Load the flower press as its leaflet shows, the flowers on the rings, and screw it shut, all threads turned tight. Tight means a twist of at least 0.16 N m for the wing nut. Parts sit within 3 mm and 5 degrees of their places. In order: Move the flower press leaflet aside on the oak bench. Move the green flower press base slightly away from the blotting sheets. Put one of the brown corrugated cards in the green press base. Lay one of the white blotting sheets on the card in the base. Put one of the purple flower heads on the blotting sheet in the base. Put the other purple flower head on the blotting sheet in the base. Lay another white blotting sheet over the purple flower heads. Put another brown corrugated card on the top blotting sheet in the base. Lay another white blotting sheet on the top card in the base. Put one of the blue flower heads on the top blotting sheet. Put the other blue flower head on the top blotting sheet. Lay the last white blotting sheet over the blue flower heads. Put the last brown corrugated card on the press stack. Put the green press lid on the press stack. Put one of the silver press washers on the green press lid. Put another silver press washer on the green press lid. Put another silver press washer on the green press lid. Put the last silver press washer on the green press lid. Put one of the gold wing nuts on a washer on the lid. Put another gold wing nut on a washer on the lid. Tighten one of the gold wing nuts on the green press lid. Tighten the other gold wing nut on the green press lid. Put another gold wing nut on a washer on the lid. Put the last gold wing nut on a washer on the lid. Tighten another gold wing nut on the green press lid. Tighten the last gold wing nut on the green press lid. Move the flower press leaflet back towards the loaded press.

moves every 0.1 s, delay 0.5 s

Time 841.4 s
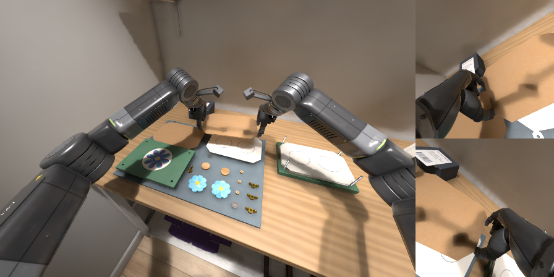C541 R556585365494600502519499598040t515509624i515584625m506544575r490540566l478539559e607566287 L498586376506600500481501402040t515491624i515415626m506456574r490460566l478461560e433562303 E500530

Rt509502501
L505498497i501502499
hold
Lt509499501 B498497498
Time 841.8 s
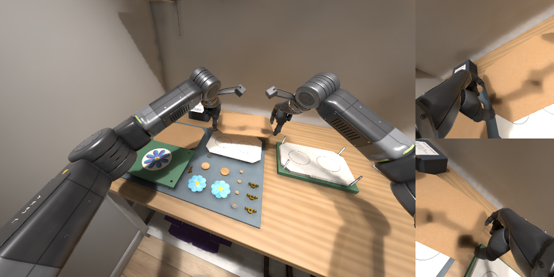C541 R569586366494600502516499599040t515509624i515585625m506544575r490540566l478539559e612566282 L511585376506600499484500401040t515491624i515415626m506456574r490460566l478461560e445560304 E500530

Lt509498501i501501500 B493487491
B486473482
Rt509502500 Lt509498500 B479461474
B473452468
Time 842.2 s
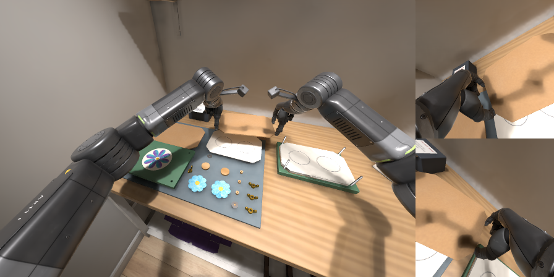C541 R570585367494600502516499599040t515509625i515584626m506544575r490540566l478539559e613566282 L512585376506600500484501401040t515491624i515416626m506456574r490460566l478461560e446560304 E500530

Ri500499500 B471448465
Li501501501 B471449465
B474454469
Rt509502500 B480465476
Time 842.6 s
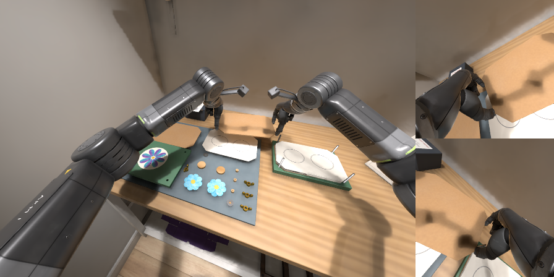C541 R571585366495600502516499599040t515509625i515584626m506544575r490540566l478539559e618566279 L513586376507600500484501401040t515491625i515416625m506456574r490460566l478461560e450560302 E500530

Lt508498499 B488477485
hold
Rt508503499i501500499
Lt508499500
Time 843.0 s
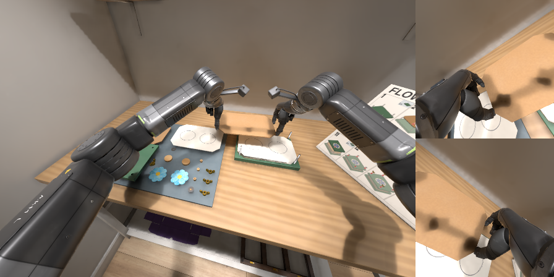C541 R570585367494600502516499599040t515509625i515584626m506544575r490540566l478539559e612566282 L512585376506600500484501401040t515491625i515415625m506456574r490460566l478461560e445560304 E500530

hold
Ri502499500
Rt509501501 Li501502500
Rt508501501 Lt507499501
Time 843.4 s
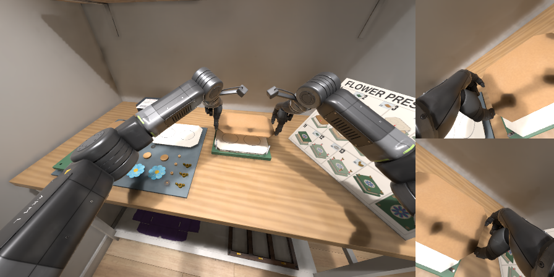C541 R569586367494600502516499599040t515509625i514584626m506544575r490540566l478539559e611566283 L511585377506600500484501401039t515490624i515415626m506456574r490460566l478461560e444560305 E500530

Ri501498501
Rt508501500
hold
hold
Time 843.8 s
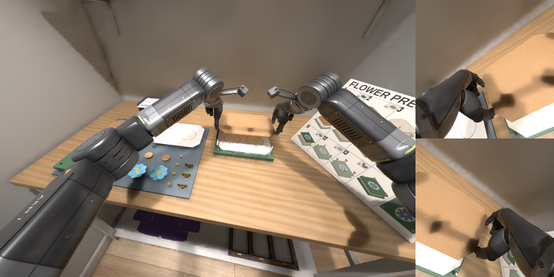C541 R570585367494600502516499599039t514510624i515585625m506544575r490540566l478539559e613566281 L513586376506600500484501401040t515490624i515415626m506456574r490460566l478461560e446560304 E500530

Lt507498500
Rt507501500
hold
hold
